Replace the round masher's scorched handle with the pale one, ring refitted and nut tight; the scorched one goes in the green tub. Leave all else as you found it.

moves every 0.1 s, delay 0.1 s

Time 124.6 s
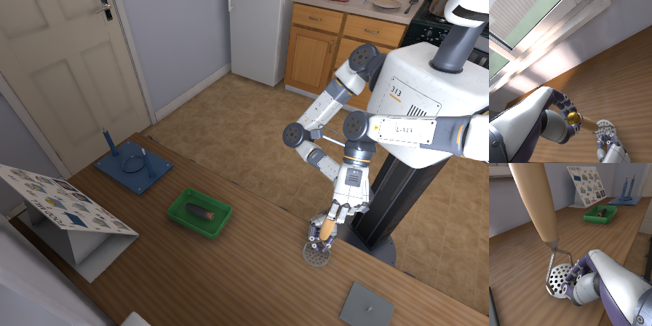C547 R560711355486573433402500520000t519536622i517555622m507543573r490541564l479539558e553679454 L557651351501600500548500588017t516470624i524436625m506438625r490460558l479460553e609563313

L499501499501554500500l500499498e546513463
L499501499500554500500
L499501499500552501500t501473489r499499499e547521469
L499501499501548500500
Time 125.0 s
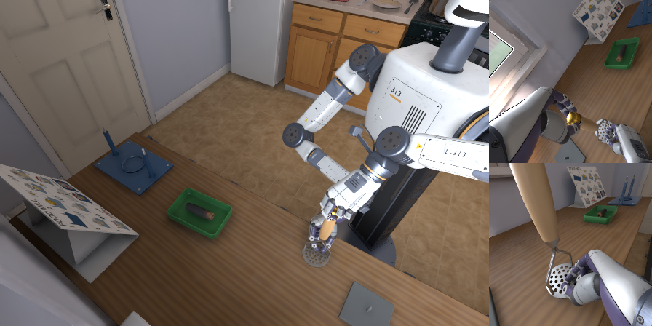C547 R560711355486573433402500520000t519536622i517555622m507543573r490541564l479539558e553679455 L557651351501600500596499527017t516469624i524436625m506438625r490459557l478459551e629570298

L499501499500543500500i498514495r500498499l500499499
L499502500500538500500
L499501500501535500500
L499501499501533500500t500477492i498512496m500511495e510523489
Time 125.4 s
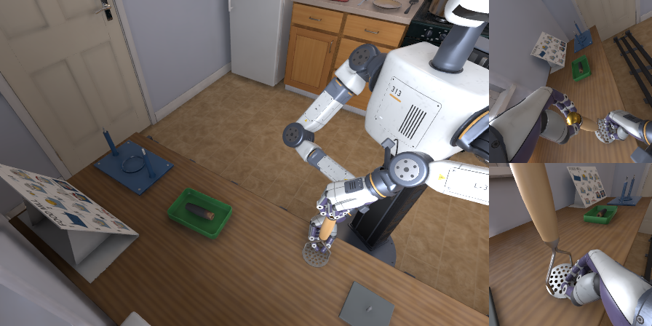C547 R560711355486573433402500520000t520535622i517554622m507543573r490541564l479539558e553679455 L557651351501600500595499469017t516469624i524436625m506438625r490457556l478458550e639577292

L498501499500534500500t499481494i498509497m500509496r499499500e503536486
L499501499500535500500e498542486
L499501499500537500500e490542490
L499501499500541500500e483538494
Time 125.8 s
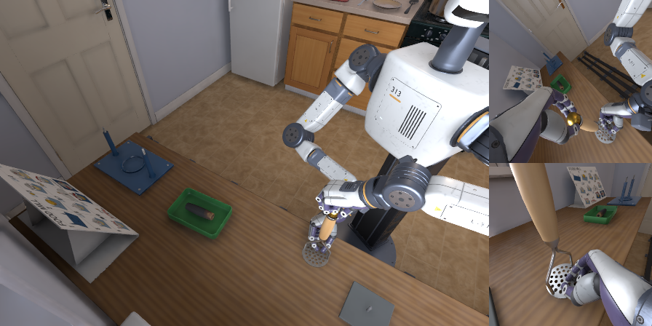C547 R560711355486573433402500520000t520535622i517554622m507543573r490541564l479539558e553679455 L557651351500600499568499426018t515470624i524436625m505438625r490457556l478458550e638593287

L499502499500547500500
L499502499500551500500
L499501499500554499500
L499501499500555499500t501478492i499511496m500511495e454506515
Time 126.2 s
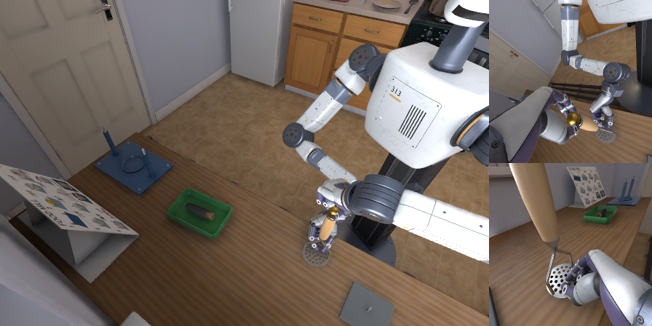C547 R560711355486573433402500520000t520535622i517554622m507543573r490541564l479539558e553679454 L557651351500600499500499400018t515470624i524436625m505438625r490457556l478458550e624602288

L499502499500555500500
L500501499500555500500e455499522
L500501499499555500500t501477492m500512495e459492524
L499501499499555500500t501474490i498512496m500513494
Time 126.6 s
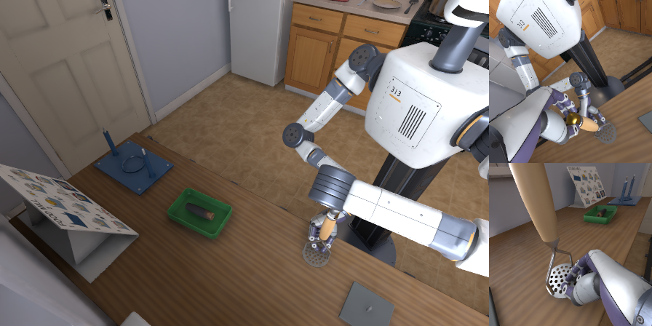C547 R560711355486573433402500520000t520535622i517554622m507543573r490541564l479539558e553679454 L557651351499600500428499431017t515470624i524437625m505438625r490457556l478458550e606602297

L499501499499555500500t502473489e467485526
L499501499499555500500i497512496e474466528
L500501499499553500500e481452530
L500501498499536499500e490465521
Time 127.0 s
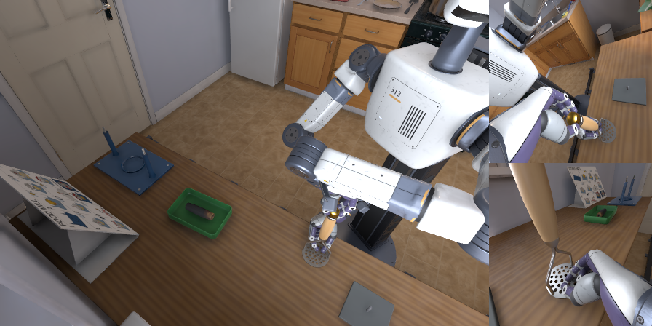C547 R560711355486573433402500520000t520535622i517554622m507543573r490541564l479539558e553679454 L557651351499600501400499505017t515470624i524437625m506438625r490457556l478458550e595590309

hold
L500501498500503500500t501476491i498512496m500512495
Lt501473490i498513496m500513495
Lt501477492i498511497m500511496
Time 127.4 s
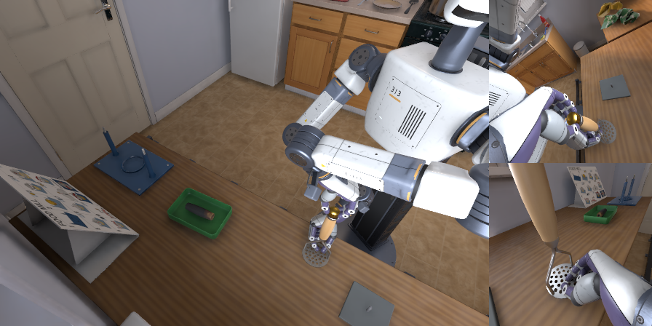C547 R560711355486573433402500520000t520535622i517554622m507543573r490541564l479539558e553679455 L557651351500600500402500519017t515470624i524437625m506438625r490457556l478458550e594586311

Lt500490497i499504499m500505498
L499501498500498500500t500501500i500499500m500499500
L499501498500492500500t500502500i500497500m500497500
L499501499500483500500t500504500i500495500m500495500
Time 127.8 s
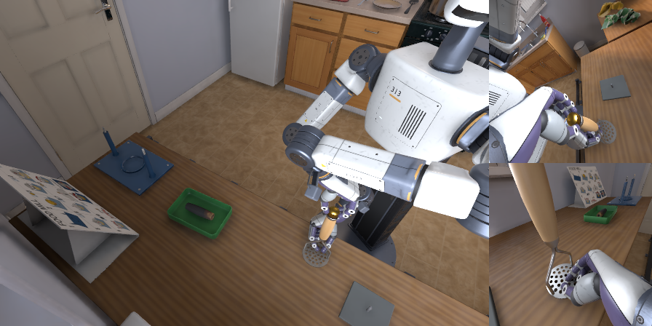C547 R560711355486573433402500520000t520535622i517554622m507543573r490541564l479539558e553679454 L557651351500600500401500514022t515473624i524435625m505437625r490457556l478458550e594587311

L499501499500468500500t500506500i500492500m500492500r500502503l501502502e510501490
L499501498500454500500i500496500r500501503l501502505
L499501498500447500500t500502500m501497500r500502506l500501504e525501479
L499501499501444500500r500501504l500501506
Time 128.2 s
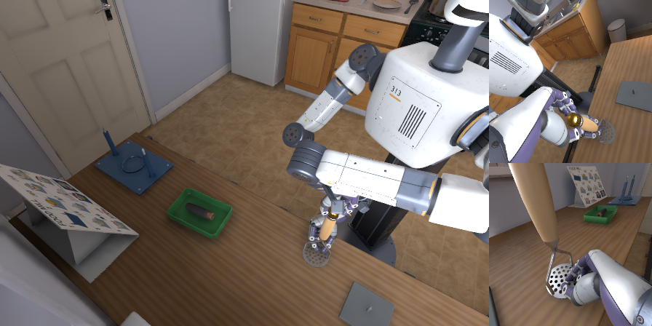C547 R560711355486573433402500520000t520535622i517554622m507543573r490541564l479539558e553679455 L557651351500600499411500455034t515478624i524429625m506429625r490458560l478460554e601588305

L499500499500444501500e537498476
L499500499500443501500r500500502l501500504
L499500499501443501500r500500502
L499501498501444501500r500500502
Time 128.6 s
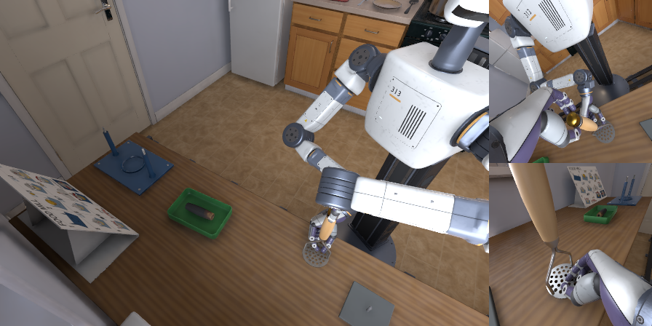C547 R560711355486573433402500520000t520535622i517554622m507543573r490541564l479539558e553679455 L557651351500600498473498404033t515478624i524430625m506429625r490459564l479461559e617587294

L499501499501444501500r500500502
L499500500501445501500e543486492
L499499500501449501500r500501501
L499500500501455501500r500501501e524468508
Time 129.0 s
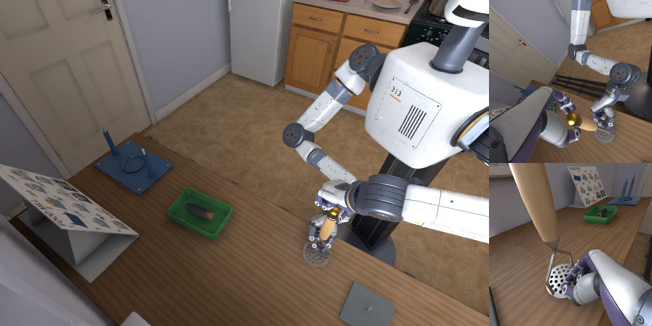C547 R560711355486573433402500520000t520535622i517554622m507543573r490541564l479539558e553679455 L557651351501600499551499414033t515478624i524430625m506429625r490459565l479461560e634582291

L499501500501461501500
L498500500500468500500
L499500499500473500500e499457527
L499501499500476500500e498470521
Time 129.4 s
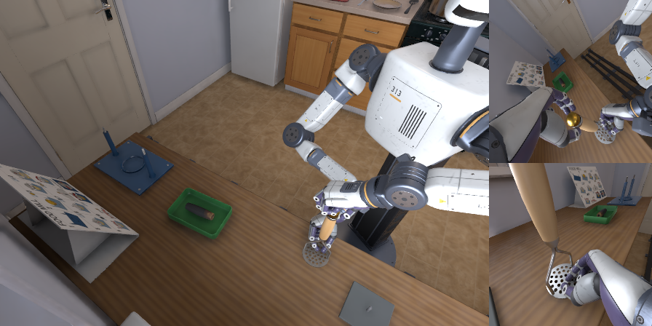C547 R560711355486573433402500520000t520535622i517554622m507543573r490541564l479539558e553679455 L557651351500600500586500449033t515478624i524430625m506429625r490460566l479461560e638565299

L500501499500476500500e498485511
L499501499500474499500e497498501
L498500499500470499500e494511493
L498501499500466500500e489520489
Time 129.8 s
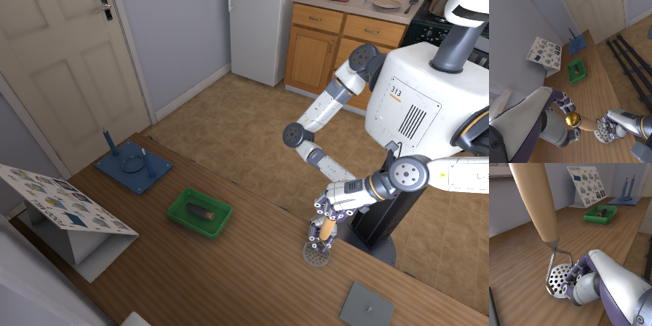C547 R560711355486573433402500520000t520535622i517554622m507543573r490541564l479539558e553679455 L557651351502600500599499485033t515478624i524430625m506429625r490460566l479461560e636563300

L498500499500463501500e481521491
L498500499500456501500e467518498
L498501499500449500500
L498502500500445499500
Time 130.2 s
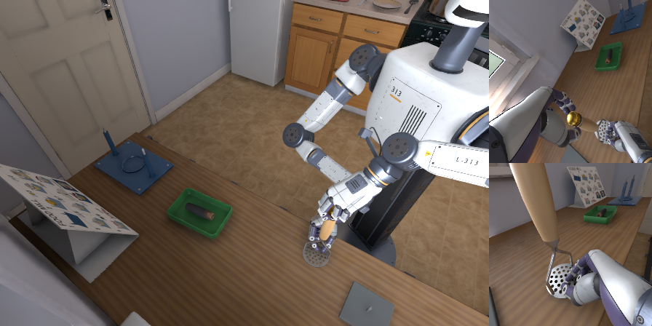C547 R560711355486573433402500520000t520535622i517554622m507543573r490541564l479539558e553679455 L557651351500600501588500548033t515478624i524430625m506429625r490460566l479461560e624569300

L498501500500443499500e449485538
L499501500500444499500
L499501499500444499500e460494534
L499502499500444499500e466496532
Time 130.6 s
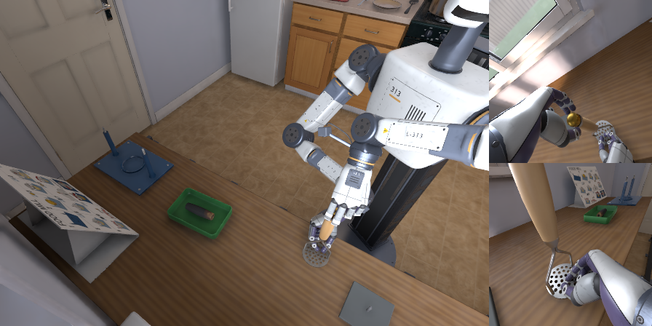C547 R560711355486573433402500520000t520535622i517554622m507543573r490541564l479539558e553679454 L557651351499600501525500597033t515478624i524430625m506429625r490460566l479461560e605565315

L499502500500447499500e474497528
L499502500500460498500
L499501499501475499500
L500501498501488499500
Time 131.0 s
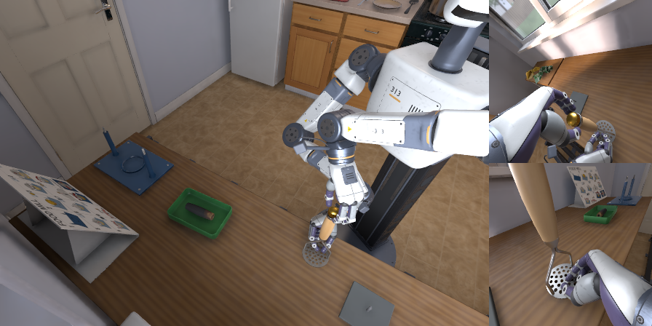C547 R560711355486573433402500520000t520535622i517554622m507543573r490541564l479539558e553679454 L557651351499600500465500594033t515478624i524430625m506429625r490460566l479461560e597565323

hold
hold
Lt500499500m500501500
Lt500495500i500504500m500505500
L498501499500500500500m500505500
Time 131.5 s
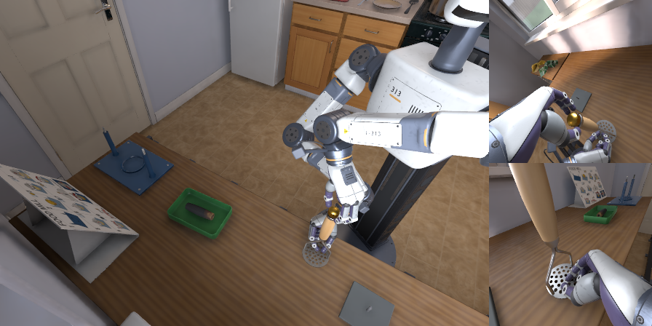C547 R560711355486573433402500520000t520535622i517554622m507543573r490541564l479539558e553679454 L557651351500600500462500593032t515477624i524430625m506430625r490460566l479461560e597565323

Lt500496500i500504500m500505500
L499501499t500496500i500504500m500505500
Lt500501500i500504500m500505500
Li500504500m500501500
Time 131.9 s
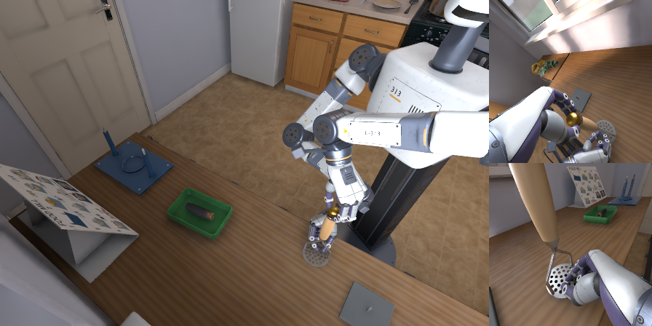C547 R560711355486573433402500520000t520535622i517554622m507543573r490541564l479539558e553679454 L557651351500600500462500593022t515473625i524435625m506436626r490460566l479461560e597565323

Li500505500
Lt501490498i499502499m500504498r500500499l500500499
Lt502481495i498507497m499509496r500500497l500500497
Lt502478494i498509497m499511496
L499501499500514500500t502480494r500500497l501500497
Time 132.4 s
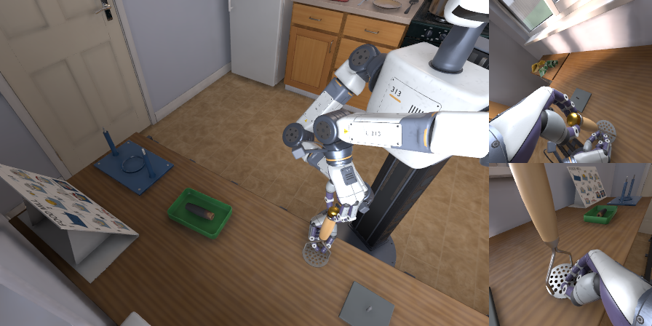C547 R560711355486573433402500520000t520535622i517554622m507543573r490541564l479539558e553679454 L557651351500600500462500593020t515472624i524437625m506437625r490460564l479461558e597565323

L499501499500536500500i499509497r500500497e513493492
L499501499500550500500l501499498
L499501499500554500500t501479493i498511496r500500497l500499498
L498501499500554500500t501476492i498512496m500511495l500500498e533501471
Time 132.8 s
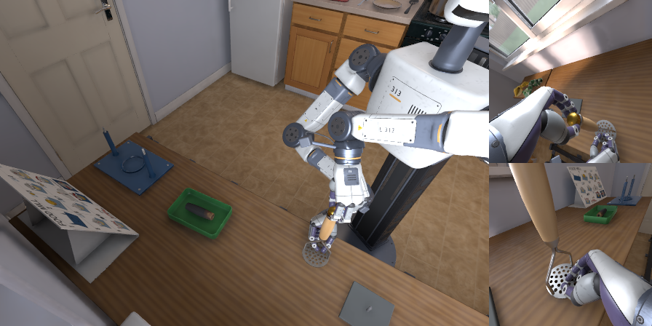C547 R560711355486573433402500520000t520535622i517554622m507543573r490541564l479539558e553679454 L557651351500600500516500599019t516472624i524437625m506438625r490460561l479460555e605564316

L498501499501554500500t501474490i498513495m500512494r500499497l500500498
L499501499501554500500t501473490i498514495m500513494l500499498e546511464
L499501499500554500500r500499498l500499498
L499500500500552500500r500499499e548520468
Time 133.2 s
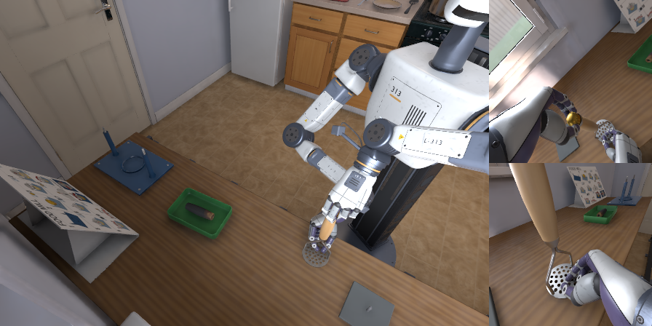C547 R560711355486573433402500520000t520535622i517554622m507543573r490541564l479539558e553679455 L557651351501600500588499548018t515471624i524437625m507439625r490459557l478459552e623568301

L500501499500549500500
L500501499501545500500e535517482
L500501499501539500500r500499499l500499499
L499501499501535500500
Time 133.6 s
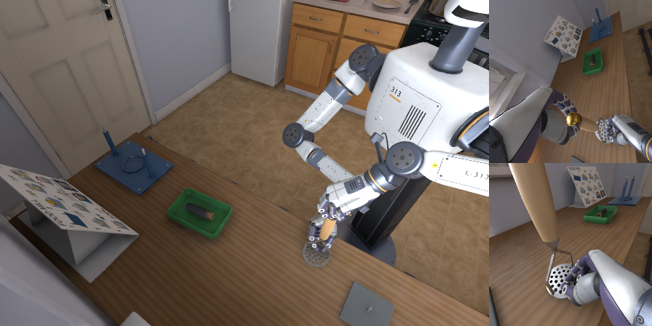C547 R560711355486573433402500520000t520535623i517554622m507543573r490541564l479539558e553679455 L557651351501600499599499489018t515471624i524437625m507438625r490459557l478459551e637575293

L499501499501533500500e510522489
L499501499501533500500e504535486
L499501499501534499500e499543485
L499501498500536499500e492542489
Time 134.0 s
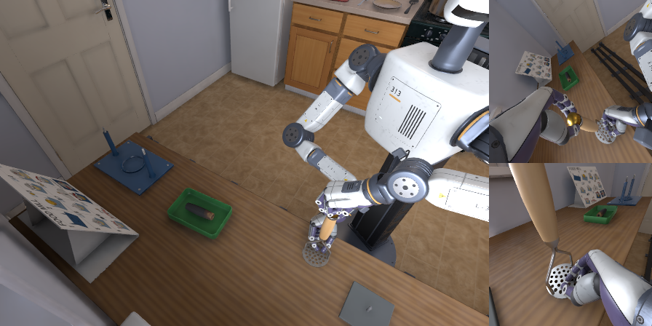C547 R560711355486573433402500520000t520535623i517554622m507543573r490541564l479539558e553679455 L557651351500600499582500443018t515471624i524437625m507438625r490458556l478458551e639588288

L499501499500541500500e485540493
L500501499500548500500
L500501498500552500500
L499501499500554500500
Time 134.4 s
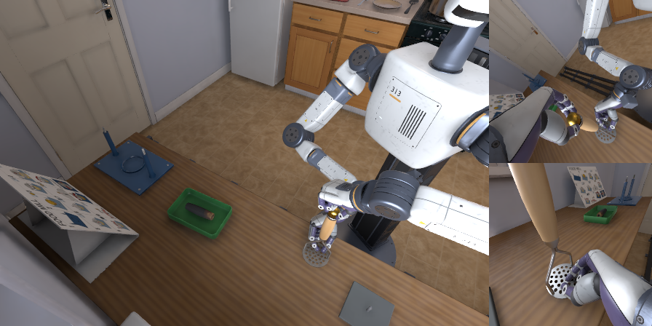C547 R560711355486573433402500520000t520535623i517554622m507543573r490541564l479539558e553679454 L557651351500600499532499405018t515471624i524437625m507438625r490458556l478458551e629601287

L499501499500555499500e455507514
L499501499500555499500
L499501499500555500500e454499522
L499501498500555500500e458493524
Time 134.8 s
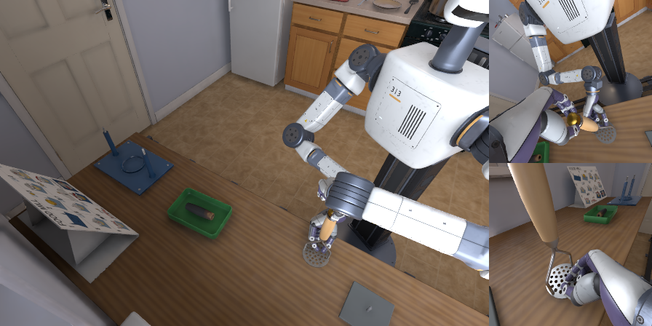C547 R560711355486573433402500520000t520535623i517554622m507543573r490541564l479539558e553679454 L557652351499600500453500412018t515471624i523437625m507438625r490458556l478458551e610603295

L499501498499555500500
L499501499499555500500t501473490i498513496r499499500e466486526
L499501499499554500500e474468527
L499501499499553500500e480456529
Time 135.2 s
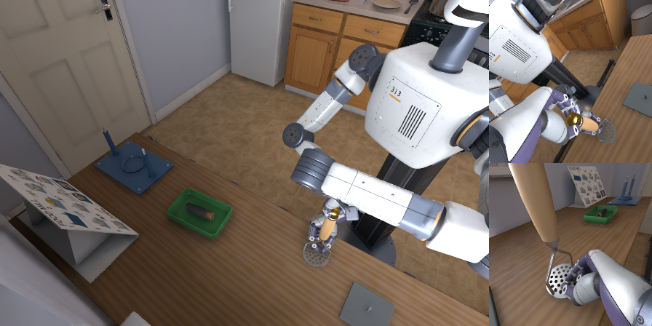C547 R560711355486573433402500520000t520535622i517554622m507543573r490541564l479539558e553679454 L557652351499600501404499473018t515471624i524437625m507438625r490457556l478458551e597596305

L499501499499538499500e488464523
L499501498499517499500
R499510501
hold
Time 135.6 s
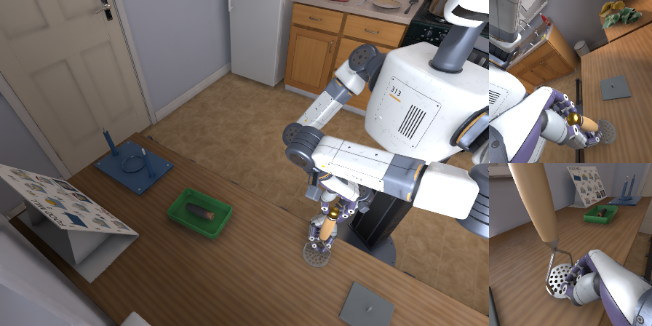C547 R560711355486573433402500520000t520535623i517554622m507543573r490541564l479539558e553679454 L557652351500600500402500518018t514471624i523437625m507438625r490457556l478458551e594587311

Lt501476492i499511496m499512495
Lt500489497i499505498m499505498
L499501499501498500500t500501500i500499500m500499500
L499501499501493500500t500502500i500497500m501498500
